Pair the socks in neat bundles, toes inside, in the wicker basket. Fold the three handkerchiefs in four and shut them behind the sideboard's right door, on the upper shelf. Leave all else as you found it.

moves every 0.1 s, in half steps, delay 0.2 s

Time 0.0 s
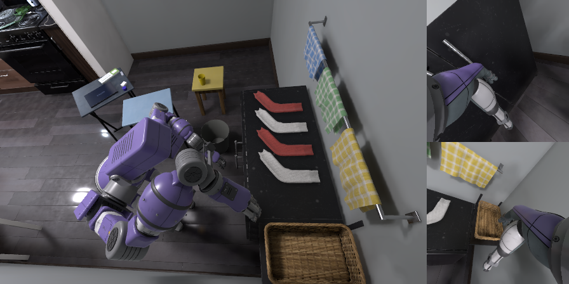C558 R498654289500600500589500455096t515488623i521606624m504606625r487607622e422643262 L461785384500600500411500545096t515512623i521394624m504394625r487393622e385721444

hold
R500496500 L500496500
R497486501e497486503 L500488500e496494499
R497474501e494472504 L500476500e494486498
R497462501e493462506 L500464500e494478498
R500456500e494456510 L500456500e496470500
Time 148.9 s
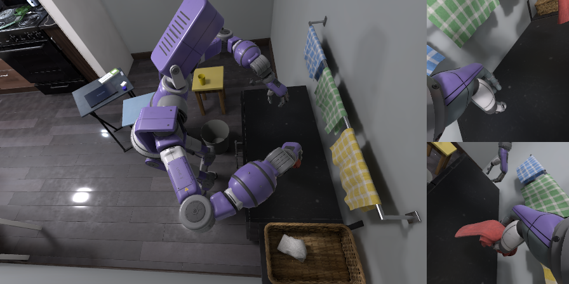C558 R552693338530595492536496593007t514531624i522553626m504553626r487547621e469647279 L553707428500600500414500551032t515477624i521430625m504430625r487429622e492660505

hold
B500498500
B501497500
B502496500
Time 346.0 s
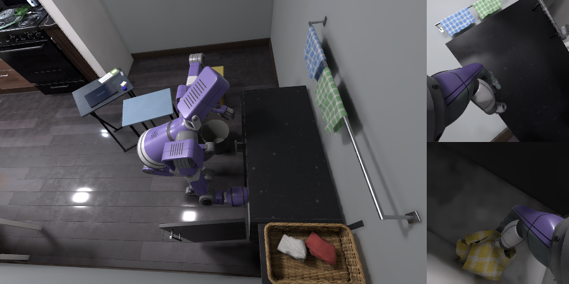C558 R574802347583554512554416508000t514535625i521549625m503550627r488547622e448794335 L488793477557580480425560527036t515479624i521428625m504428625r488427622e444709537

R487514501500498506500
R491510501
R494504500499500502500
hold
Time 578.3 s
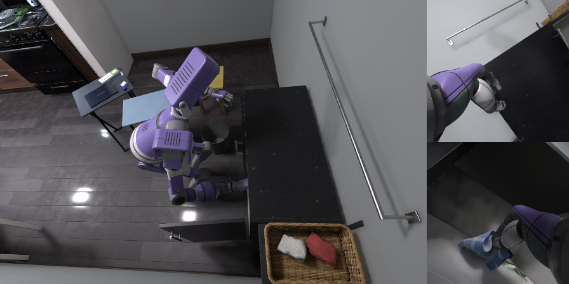C558 R526807355586552501552414500000t514535625i517551625m504550625r487547622e410770333 L490760481556579476427561529028t515475624i521432625m504432625r487431622e381710522

R486518497501502503500
R486516497499502502500
R492508499499502502500
hold
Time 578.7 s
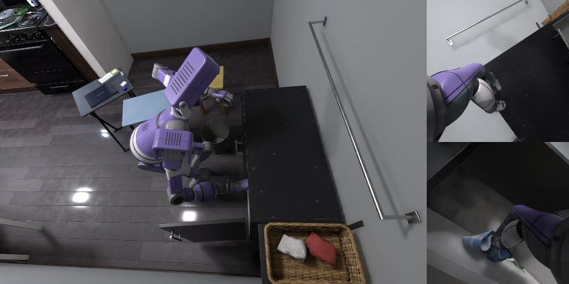C558 R523811354584554500554416499000t514535625i517551625m504550625r487547622e408769333 L490760481557579476427561529028t515475624i521432625m504432625r487431622e381710522

R500500500
hold
R501498498
R506488496499500497500
R512474496500500494500e500500500
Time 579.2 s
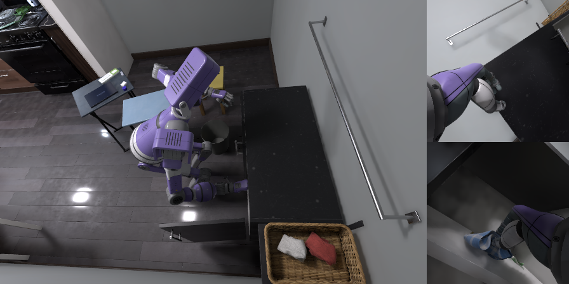C558 R522812354584554499554416499000t514535625i517551625m504550625r487547622e408769333 L490760481557579476427561529028t515475624i521432625m504432625r487431622e381710522

R515468495500500494500e502500501
R513468494500500494500e501498496
R513468494498498493500e503498493
R515468495498498493500
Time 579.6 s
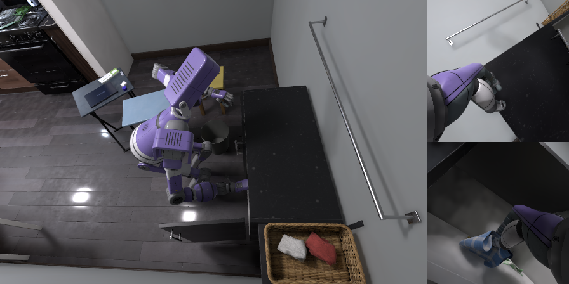C558 R525806353586551499551414499000t514535625i517551625m504550625r487547622e408769333 L490760481557579476427561529028t515475624i521432625m504432625r487431622e381710522

R513468494500500494500
R513468494501500492500
R514470492500500494500
R515472489500500496500
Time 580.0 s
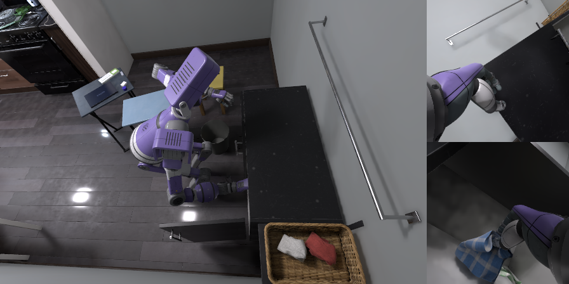C558 R528798352589546500546411500000t514535625i517551625m504550625r487547622e409769332 L490760481557579476427561529028t515475624i521432625m504432625r487431622e381710522

R513472488500500496500
R513472488500500496500
R513472488500500496500
R516472487500500496500
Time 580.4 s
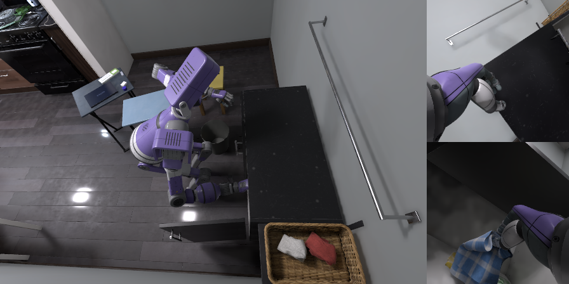C558 R531792349590543499543410500000t514535625i517551625m504550625r487547622e411768330 L490760481556579476427561529028t515475624i521432625m504432625r487431622e381710522

R518484488
R520494486501500498500
R522500487
R522500487
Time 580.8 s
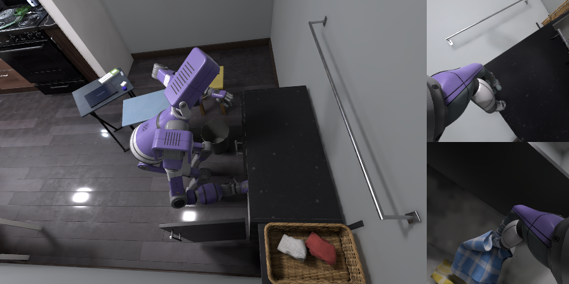C558 R535788347591541500541409500000t514535625i517551625m504550625r487547622e414768328 L490760481557579476427561529028t515475624i521432625m504432625r487431622e381710522

R522502487
R522500487e519502501
R522500487
R520500488
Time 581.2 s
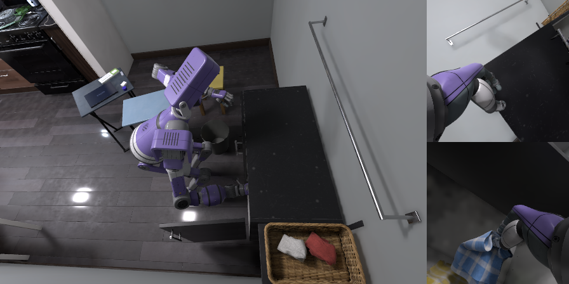C558 R540788344591541500541409500000t514535625i517551625m504550625r487547622e418768327 L490760481556579476427561529028t515475624i521432625m504432625r487431622e381710522

R512500492
hold
hold
hold
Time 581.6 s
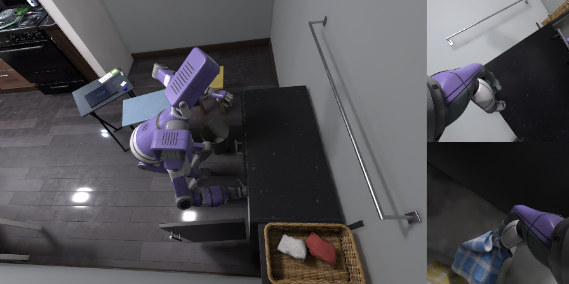C558 R543788342591541500541409500000t514535625i517551625m504550625r487547622e421768327 L490760481557579476427561529028t515475624i521432625m504432625r487431622e381710522

hold
hold
hold
hold
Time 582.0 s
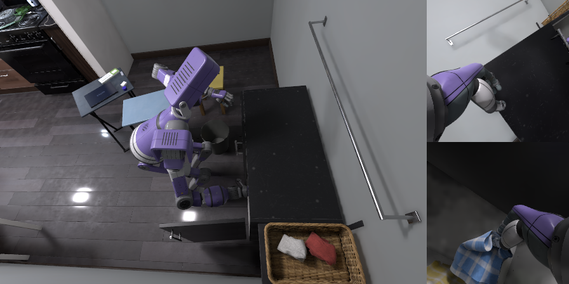C558 R543788342591541500541409500000t514535625i517551625m504550625r487547622e421768327 L490760481557579476427561529028t515475624i521432625m504432625r487431622e381710522

hold
R502510501
R502518501
R502520501
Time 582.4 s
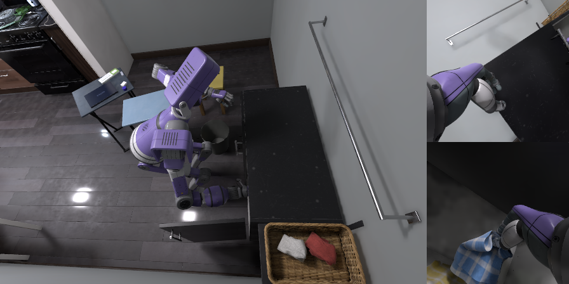C558 R543789342591541500541409499000t514535625i517551625m504550625r487547622e421768327 L490760481557579476427561529028t515475624i521432625m504432625r487431622e381710522

R500518500
R502520501
R502520501
R502520501
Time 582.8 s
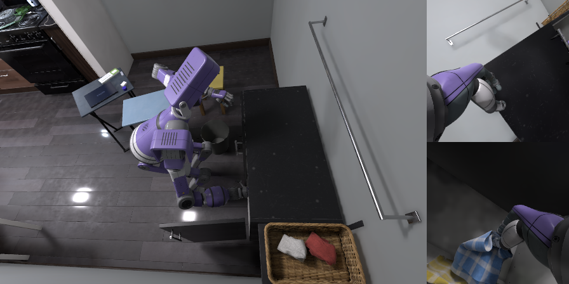C558 R543793342591541500541409500000t514535625i517551625m504550625r487547622e423768327 L490760481557579476427561529028t515475624i521432625m504432625r487431622e381710522

R499518502
R492514503
R486508508
R483506511
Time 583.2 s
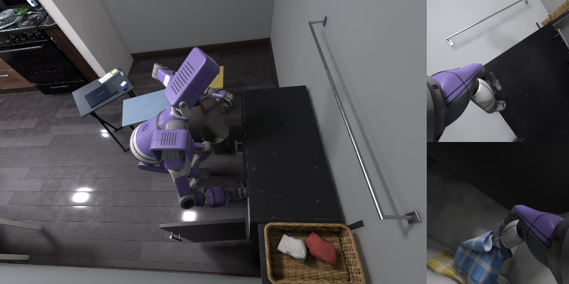C558 R542797343591541500541409500000t514535625i517551625m504550625r487547622e424768327 L490760481556579476427561529028t515475624i521432625m504432625r487431622e381710522

R483506511e490496494
R481506510
R482504508
R481506510499500502500
